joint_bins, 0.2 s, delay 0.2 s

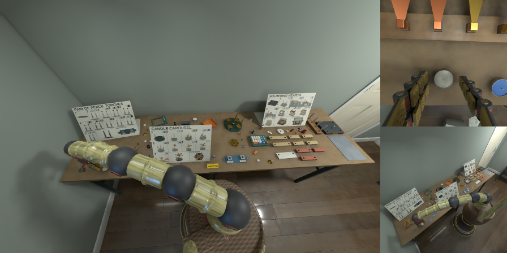R joints -49 66 13 36 0 64 64, 573 626 47, 0 -1 -100, -26 -97 1, 56. Torso joints 273. Base. Camera 49 174 936, 57 -23 -79, -36 -93 1

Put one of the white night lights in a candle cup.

128 128 128 128 128 128 128 109 128 128 128 128
